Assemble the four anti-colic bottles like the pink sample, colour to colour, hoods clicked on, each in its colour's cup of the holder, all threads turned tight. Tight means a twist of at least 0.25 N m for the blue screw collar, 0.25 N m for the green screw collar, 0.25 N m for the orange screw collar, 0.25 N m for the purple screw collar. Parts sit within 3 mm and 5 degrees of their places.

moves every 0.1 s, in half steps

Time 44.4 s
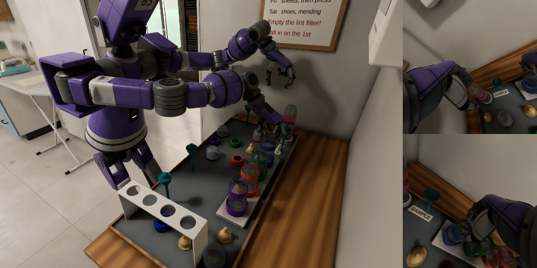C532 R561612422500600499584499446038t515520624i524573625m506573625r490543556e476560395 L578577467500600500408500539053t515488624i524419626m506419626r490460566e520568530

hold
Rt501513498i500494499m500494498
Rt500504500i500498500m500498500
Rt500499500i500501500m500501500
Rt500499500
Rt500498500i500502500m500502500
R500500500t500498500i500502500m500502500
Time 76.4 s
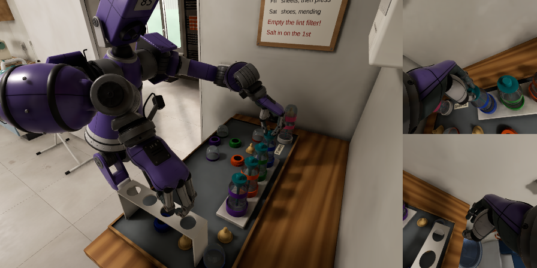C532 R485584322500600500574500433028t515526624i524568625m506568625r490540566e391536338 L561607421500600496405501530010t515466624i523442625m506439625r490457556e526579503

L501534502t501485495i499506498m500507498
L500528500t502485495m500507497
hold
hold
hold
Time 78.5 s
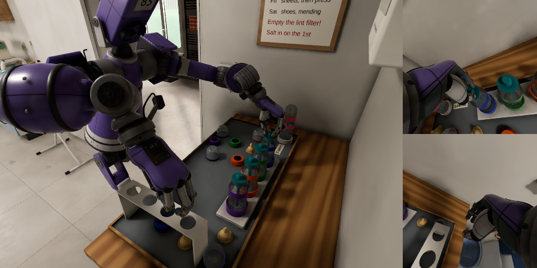C532 R485584322500600500574500433028t515526624i524568625m506568625r490540566e391536338 L561607421499600496405501530010t515465623i524441625m506439624r490457556e525580503

L500506500t500501500i500499500m500499500
L500500500t500502500i500499500m500499500
L500498500t500502500i500498500m500498500
L500496500t500502500i500497500m500498500
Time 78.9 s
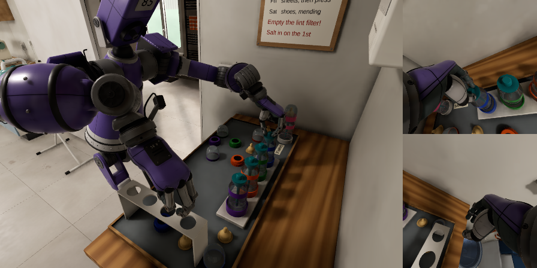C532 R485584322500600500574500433028t515526624i524568625m506568625r490540566e391536338 L561607421499600497405500530015t515468624i524439625m506436624r490457556e526580502

L500480500t500505500i500492500m500494500r500501502
L497462507t500504500i500495500m500496500r500502505
L487456535t500504501i500496501m500498501r500501505
L475468568m500500501r500501506
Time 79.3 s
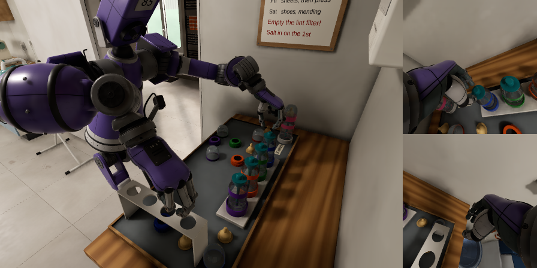C532 R485584322500600500574500433028t515526624i524568625m506568625r490540566e391536338 L560601424499600497405500530024t515472624i524433625m506432625r490459560e526577504

L467498593502500499500t500502501r500501505e482488595
L463532602504500500500t500501500i500499500r500501504
L469576582r500500503
L480606551503500501500
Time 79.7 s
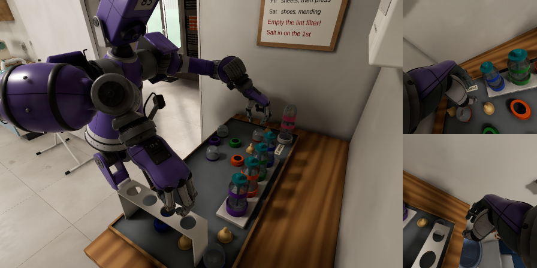C532 R485584322500600500574500433028t515526624i524568625m506568625r490540566e391536338 L553609444500600498405501530026t515474624i524432626m506432625r490460565e521577524

L490616525503500501500r500500501
L494606513503500501500
L499584506
L498560501
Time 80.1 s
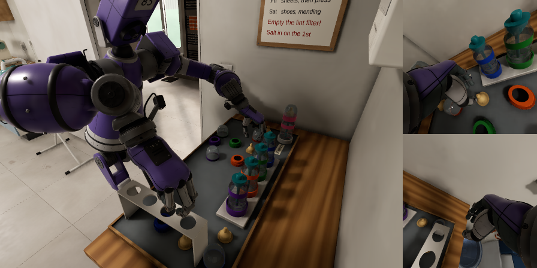C532 R485584322500600500574500433028t515526624i524568625m506568625r490540566e391536338 L552629446500600500405500530027t515474624i524432626m506432625r490460566e516583529

L500534500
hold
hold
hold
L500516500
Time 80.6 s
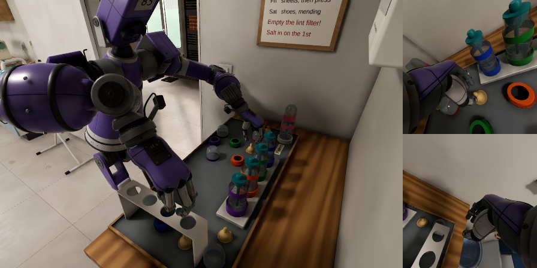C532 R485584322500600500574500433028t515526624i524568625m506568625r490540566e391536338 L552631446500600500405500530027t515474624i524432626m506432625r490460566e515585529

L500528500t500497500i500504500m500503500e501504497
L498534501t500498500i500502500m500501500
L500528500t501494499i499504499m500503499r500500498
L500516500t500497500i500505500m500504500r499500500
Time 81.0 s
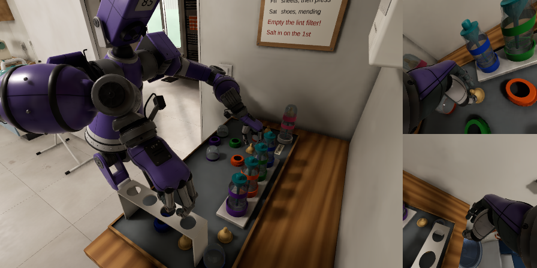C532 R485584322500600500574500433028t515526624i524568625m506568625r490540566e391536338 L552637446500600500405500530022t515471624i524435625m506434625r490460566e515586529

Lt500496500i500505500m500505500r500500501
Li500504500m500504500r500500501
Lt500497500i500506500m500505500
Lt500496500i500505500m500505500
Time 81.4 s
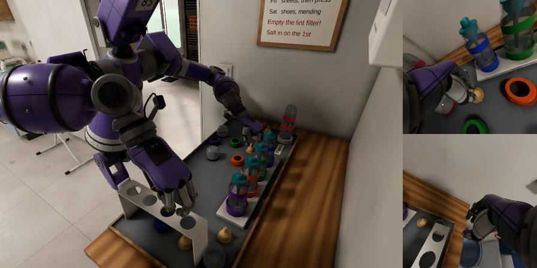C532 R485584322500600500574500433028t515526624i524568625m506568625r490540566e391536338 L552638446500600500405500530012t515468624i524440625m506440625r490460566e515586529

Li500505500m500505500
Lt500496500i500506500m500505500
Lt500501500i500506500m500505500
Lt500498499i499502499m500501499
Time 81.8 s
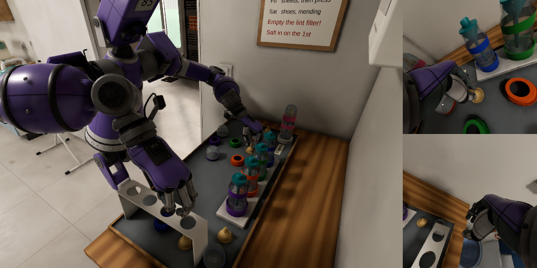C532 R485584322500600500574500433028t515526624i524568625m506568625r490540566e391536338 L552638446500600500405500530005t515466625i524446626m506445626r490460566e515586529

Lt500492498i499502498m500502498r500500498
Lt501486496i499502498m500502498r500500497
L500498500m499504498
L500482500i498506498m499506498r500500497
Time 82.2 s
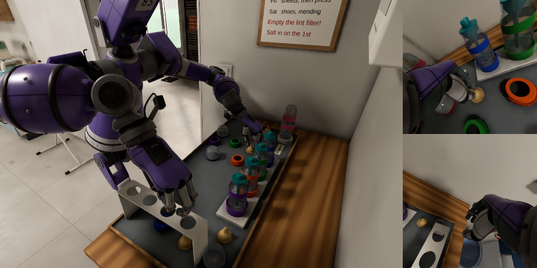C532 R485584322500600500574500433028t515526624i524568625m506568625r490540566e391536338 L552638446500600500405500530003t515463624i524445626m506444625r490460564e515586529

L499460498r500500497
L500432496
L499412491m500506497r500500497
L499396484
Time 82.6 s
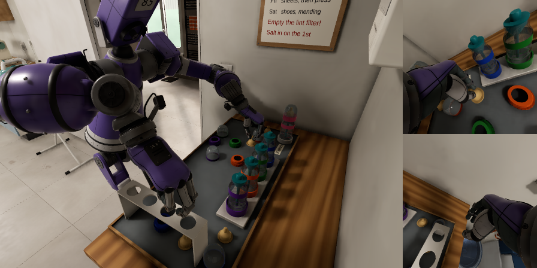C532 R485584322500600500574500433028t515526624i524568625m506568625r490540566e391536338 L552625445500600500405500530002t516463624i523446626m506445625r490460560e517583528

L499388472e529468460
L497386454r500499497e537468439
L496394438503500501500e538470419
L494412421
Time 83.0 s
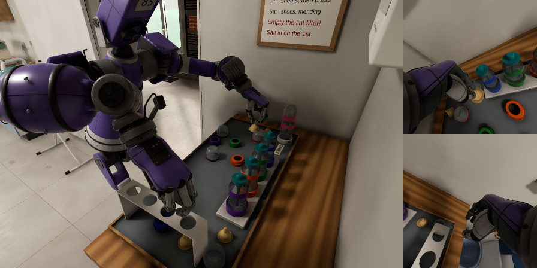C532 R485584322500600500574500433028t515526624i524568625m506568625r490540566e391536338 L551602437500600500405500530002t516463624i523446626m506445625r490459557e524577517

L494424404t500491497r500499499
L494446390500500500500
L494462387
L493492396
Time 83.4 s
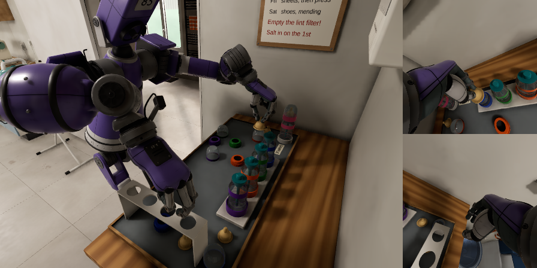C532 R485584322500600500574500433028t515526624i524568625m506568625r490540566e391536338 L550590416499600501405499530002t516463624i523446626m506445625r490458556e528572492

L492516410
L496536446
L499540477e495514489
L501528494e500510504
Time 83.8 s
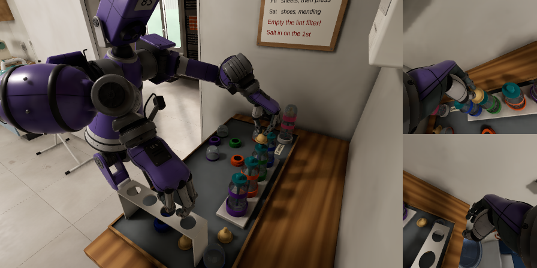C532 R485584322500600500574500433028t515526624i524568625m506568625r490540566e391536338 L549595403500600501405499530002t516463624i523446626m506445625r490458556e526573481

L500510500e500502504
hold
hold
L500504500502500496500
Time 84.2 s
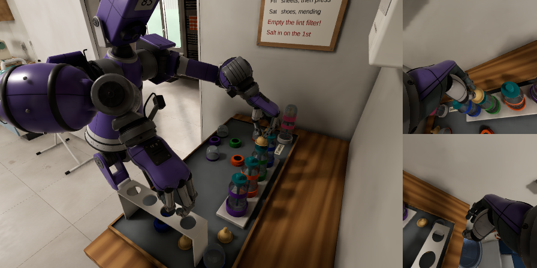C532 R485584322500600500574500433028t515526624i524568625m506568625r490540566e391536338 L549596402500600501405500530002t516463624i523446626m506445625r490458556e526574481

L502502499505500492500t499491497i499506498r500499500
L502502499
L502504499
L500510500
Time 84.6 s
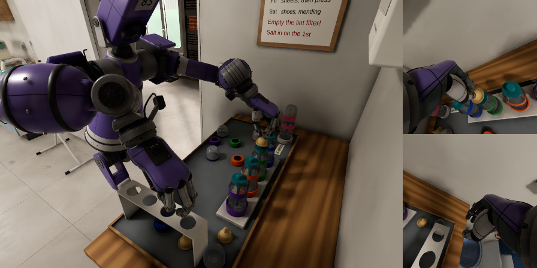C532 R485584322500600500574500433028t515526624i524568625m506568625r490540566e391536338 L549597402503600503405502530002t515463624i524446625m506445625r490457556e526573481

L500514500
L500516500
L500514500
L500512500
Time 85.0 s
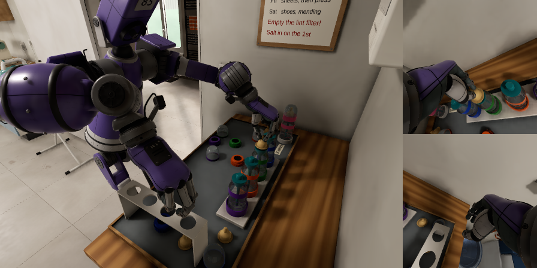C532 R485584322500600500574500433028t515526624i524568625m506568625r490540566e391536338 L549600402503600503405502530002t515463624i524446625m506445625r490457556e526575481

L500512500
hold
hold
hold
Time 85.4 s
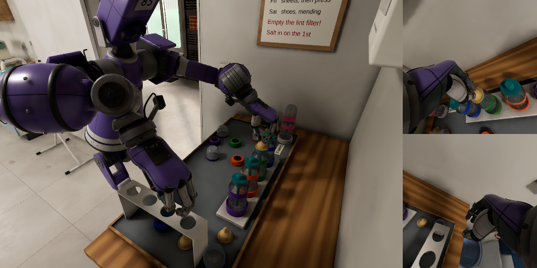C532 R485584322500600500574500433028t515526624i524568625m506568625r490540566e391536338 L549601402504600502405503530003t515464624i524447625m506445625r490457556e526576481

Lt499495499i500502499m500503499
Lt500499500i500499500m500500501
Lt500501500m500499500
L500502500t500501500i500498500m500498500
Lt500502500i500498500m500497500
Lt500503500i500497500m500496500
Lt500509500i500489500m500490500r500501504
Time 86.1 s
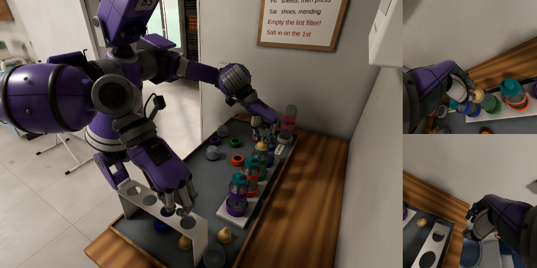C532 R485584322500600500574500433028t515526624i524568625m506568625r490540566e391536338 L549601402503600503405502530009t515467624i524444625m506442625r490457556e526576481

Lt500507500r500502506
Lt500504500r500503507
Lr500501505
Lr500501504
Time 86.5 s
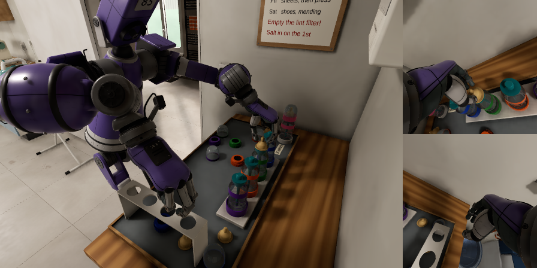C532 R485584322500600500574500433028t515526624i524568625m506568625r490540566e391536338 L549601402503600503405502530024t515473624i524434625m506434625r490460563e526576481

hold
hold
L500498500r500500501
hold
hold
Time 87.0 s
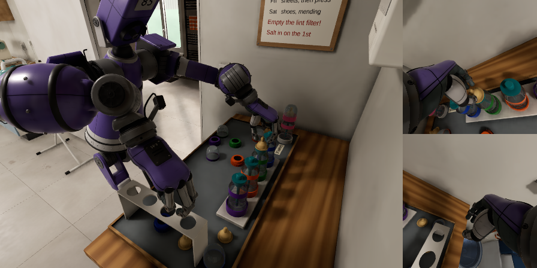C532 R485584322500600500574500433028t515526624i524568625m506568625r490540566e391536338 L549601402503600503405502530024t515473624i524434625m506434625r490460566e526576481

L500488500
L500468500
L501452516500496500500t500501500i500499500m500499500
L500448545500490500500
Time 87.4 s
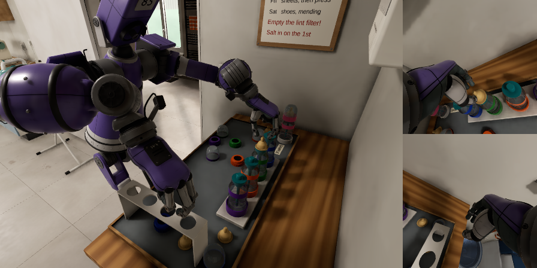C532 R485584322500600500574500433028t515526624i524568625m506568625r490540566e391536338 L549596403503600503404502529024t515473624i524434625m506433625r490460566e526573481

L500464578500484500500i500499500e514472560
L498498605498480501500e515466597
L502528622499474503500e504482614
L505544627499470503500e491504612
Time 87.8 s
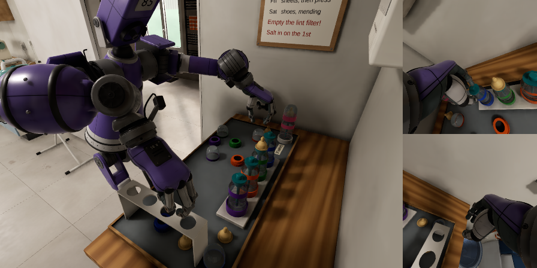C532 R485584322500600500574501433028t515526624i524568625m506568625r490540566e391536338 L549594423503600502401503516026t515474625i524433625m506433625r490460566e529568498

L515548623499468503500
L524552620499468503500
L534548613499468503500
L544550614501466502500
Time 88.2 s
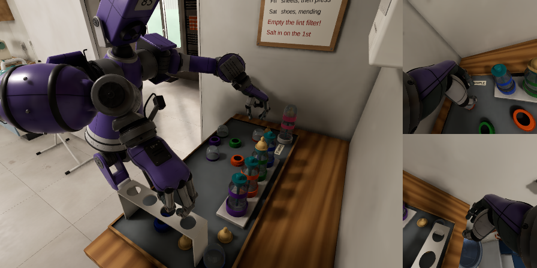C532 R485584322500600500574500433028t515526624i524568625m506568625r490540566e391536338 L554604448501600501400501493026t515474625i524433625m506433625r490460566e524572519

L556548609500466500500e470496576
L567548605498466501500e471492566
L572550599498468501500e475494549
L577550591500472500500
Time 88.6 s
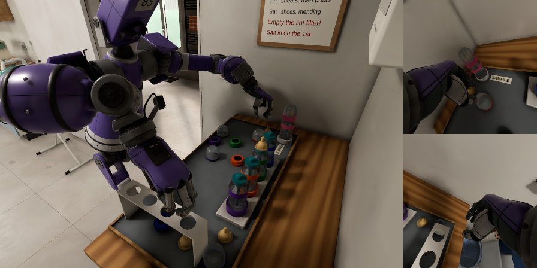C532 R485584322500600500574500433028t515526624i524568625m506568625r490540566e391536338 L567613469500600500405500470026t515474625i524433625m506433625r490460566e518571533

L572560582500474500500
L563566569499478498500
L543564546499486498500
L524560527500492500500
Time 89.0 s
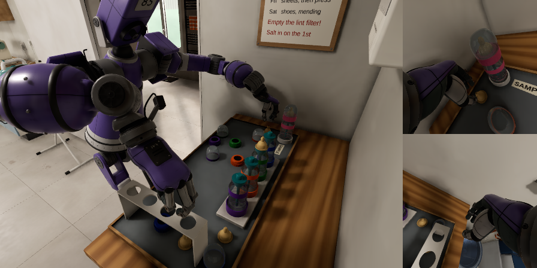C532 R485584322500600500574500433028t515526624i524568625m506568625r490540566e391536338 L579626484500600500411499455026t515474625i524433625m506433625r490460566e515573536

L508542509
L503520501
L501504497
hold
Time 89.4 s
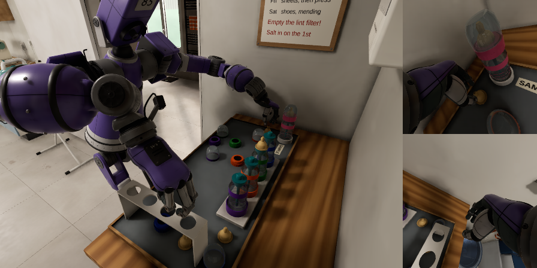C532 R485584322500600500574500433028t515526624i524568625m506568625r490540566e391536338 L581632485499600500411499454026t515474625i524433625m506433625r490460566e515575536

hold
L500512500
L500526500501498497500t500496500i500503500m500502500
L499530498t500497500i500501500m500501500
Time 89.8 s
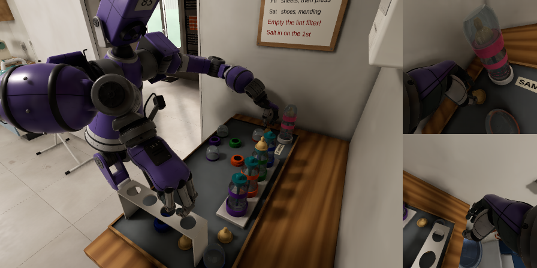C532 R485584322500600500574500433028t515526624i524568625m506568625r490540566e391536338 L581634485500600500411500454025t515473625i524433625m506433625r490460566e515576535

L499524498t500493498i499503499m500503499r500500498
L500514500t500496500i500504500m500504500r500499500
Lt500496500i500504500r500500501
Lt500499501m500504501r500500501
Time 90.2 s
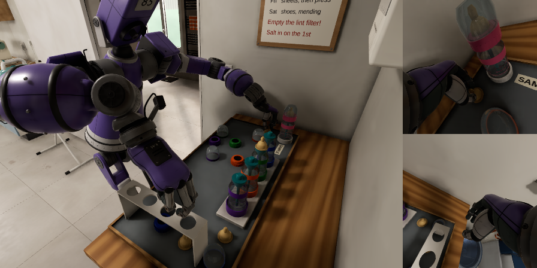C532 R485584322500600500574500433028t515526624i524568625m506568625r490540566e391536338 L581638485501600500412501453015t515468624i524437625m506437625r490459566e515577535

Lt500497500i500505500m500504500
Lt500496500m500505500
Lt500496500i500505500m500505500
Lt500496500i500505500m500505500
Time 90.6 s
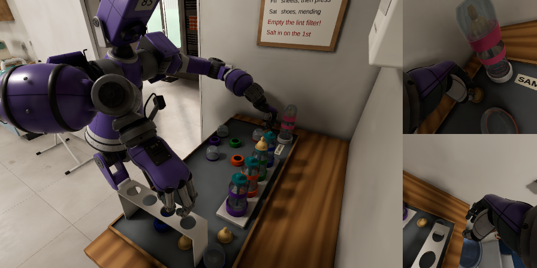C532 R485584322500600500574500433028t515526624i524568625m506568625r490540566e391536338 L581638485501600500412501453007t515464624i524442625m506442625r490460566e515577535

Lt500496500i500505500m500505500
Lt500501500i500506500m501500500
Lt500496498i499501499m500502498
Lt500491497i499502499m500504498r500500498
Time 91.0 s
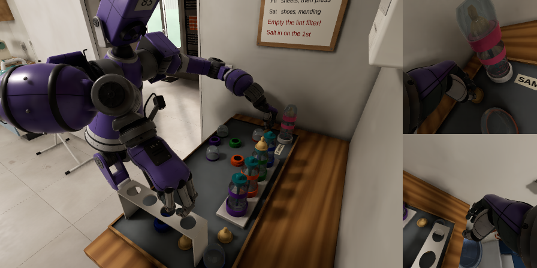C532 R485584322500600500574500433028t515526624i524568625m506568625r490540566e391536338 L581638485501600500412501453005t515465625i524446626m506444626r490460566e515577535

Lt501487496i499502498m500505498r500500497
Lt501491498m500504499
L500498500m500504498r500500497
L502480499r500500497
